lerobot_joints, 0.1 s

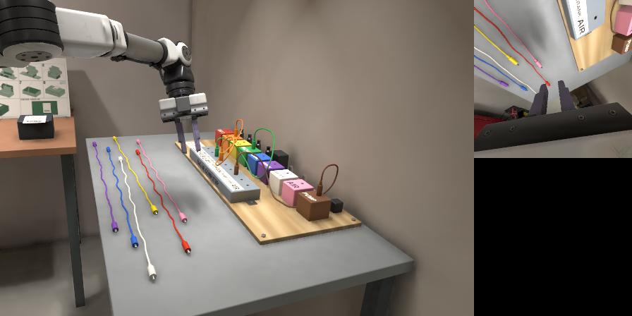R joints 39 113 -96 105 -93 95 -32, 765 28 167, 23 -41 -88, 97 14 19, 22. Torso joints 625. Base. Camera 839 -816 443, 4 94 -33, 100 -2 6
{"j1.pos": 38.8, "j2.pos": 112.5, "j3.pos": -95.8, "j4.pos": 104.9, "j5.pos": -92.7, "j6.pos": 95.1, "j7.pos": -31.6, "grip.pos": 20, "t1.pos": 624.7, "forward.pos": 0.0, "left.pos": 0.0, "turn_left.pos": 0.0}

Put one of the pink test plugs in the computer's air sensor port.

{"j1.pos": 39.0, "j2.pos": 112.6, "j3.pos": -100.7, "j4.pos": 107.8, "j5.pos": -96.6, "j6.pos": 95.6, "j7.pos": -37.0, "grip.pos": 20, "t1.pos": 624.7, "forward.pos": 0.0, "left.pos": 0.0, "turn_left.pos": 0.0}
